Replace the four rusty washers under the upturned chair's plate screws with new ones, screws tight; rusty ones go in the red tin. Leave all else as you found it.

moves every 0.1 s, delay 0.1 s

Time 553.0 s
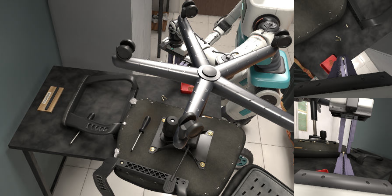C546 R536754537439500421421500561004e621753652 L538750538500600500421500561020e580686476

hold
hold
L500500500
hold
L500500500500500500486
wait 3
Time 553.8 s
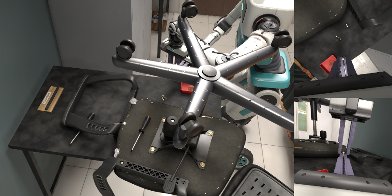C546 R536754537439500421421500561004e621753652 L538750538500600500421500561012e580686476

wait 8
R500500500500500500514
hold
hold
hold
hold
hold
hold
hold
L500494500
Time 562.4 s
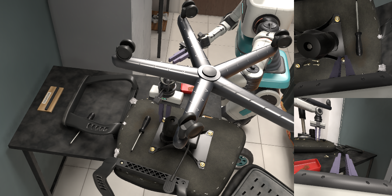C546 R537754567427500432432500573018e635756670 L525752462499600500405499533015e601686461

L500500507
L487500500
L483500493
L487500489
L500499492
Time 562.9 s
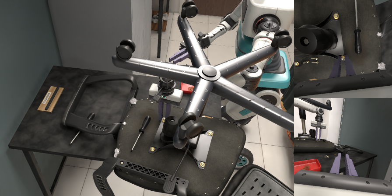C546 R538754567427500432432500573018e635756670 L525752464501600500405501532016e599686463

L513499499
R500500501 L517500507
R500499500 L513501511
L500501508
L487500501
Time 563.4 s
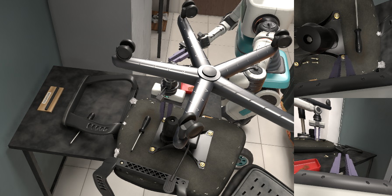C546 R537754567427500432432500573018e635756671 L526752466498600500406498533015e602686461

L483500493
R500501500 L487500489
L500500492
L513499499
L516500507
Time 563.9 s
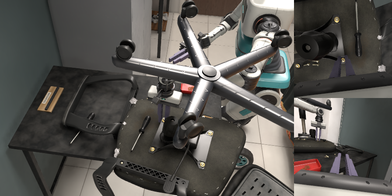C546 R537754567427500432432500573018e635756670 L525752462500600500405500532014e601686461

L513500511
L500500508
L487500501
L483500493
L487500489
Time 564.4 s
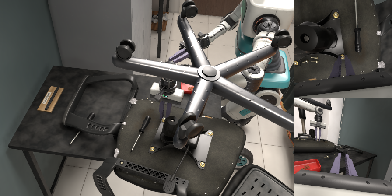C546 R538754567427500432432500573018e635756670 L525752464501600500405501532016e598687463

L500499493
L513499500
R500500501 L517499507
R500499500 L514500510
L506501506
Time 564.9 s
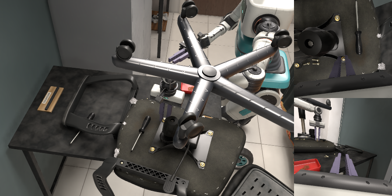C546 R537754567427500432432500573018e635756671 L526752464497600500406497533016e603687460

L498501498
L497501496
Re500500501 L498501498e495496502
hold
hold
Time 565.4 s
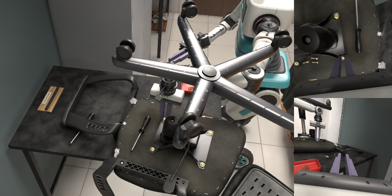C546 R537754567427500432432500573018e635756671 L526752464499600500405499532014e601686461

hold
L494500502
L489500503
L487500497500501500500
L488500491
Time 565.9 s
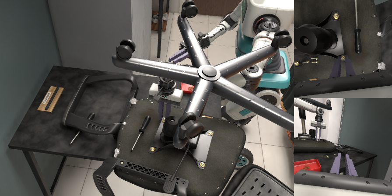C546 R538754567427500432432500573018e635756671 L525752464502600500405502532016e598686463

L500499492
L513499498
L517499506
L513500511
L499500509
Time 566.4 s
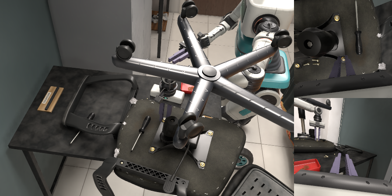C546 R537754567427500432432500573018e635756671 L526752465498600500406498534016e603686460

L486500501500499498500
L483500493
R500501500 L487500489
L500500492
R499501501 L512500499
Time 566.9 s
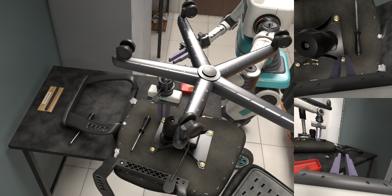C546 R538754567427500432432500573018e635756671 L524752462502600500405501532015e599686462

L509500506
R500499500 L502500509
L500500507
hold
hold
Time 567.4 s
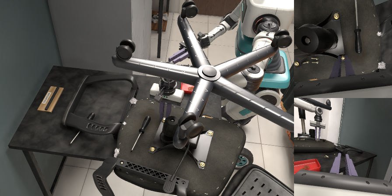C546 R537754567427500432432500573018e635756671 L525752465500600500405500532014e601686461

hold
L500502500
L499503501
L495503504
L491501506
R500501500 L489500501
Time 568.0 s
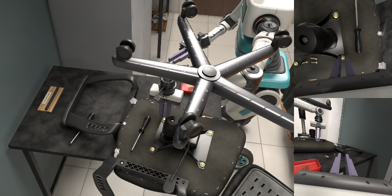C546 R537754567427500432432500573018e635756671 L525753465501600500405501532015e599687462

L490500496500501501500
L501500494
L513500498
L516500505
L512500509
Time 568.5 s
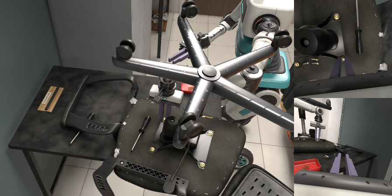C546 R537754567427500432432500573018e635756671 L526753464499600500406499533016e603686460

L499500506
L486500500
R500500499 L483501494
R499501500 L488500493
R499501500 L501500495
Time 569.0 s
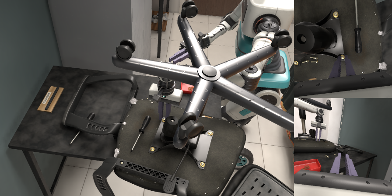C546 R538754567427500432432500573018e635756671 L525753465502600499405502532016e598687463

R499501501500501500500 L513500500
L516500505
R501499500 L512500508
L499500506
R501499499 L487499501e481498509
